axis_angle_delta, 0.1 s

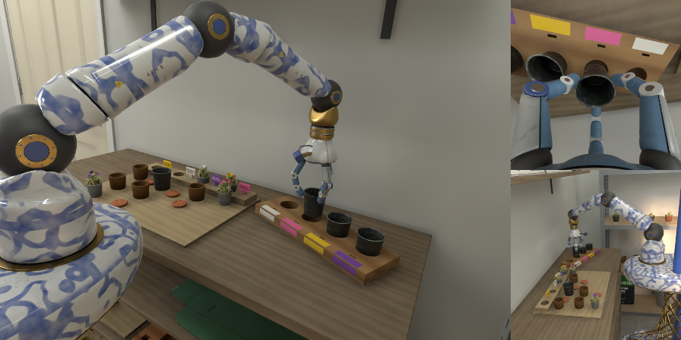R 595 -248 102, -1 -1 -100, 67 75 -1, 54, tips 0 -35 146, 29 17 146, -31 19 146. Base. Camera -167 -523 435, 81 49 -33, 53 -84 5

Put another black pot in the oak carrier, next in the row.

position: 0.0 0.0 -0.3; gripper: 3.9; thumb: 0.0 0.5 -0.1; index: -0.6 -0.4 -0.2; middle: 0.7 -0.5 -0.2
base: 0.0 0.0 0.0
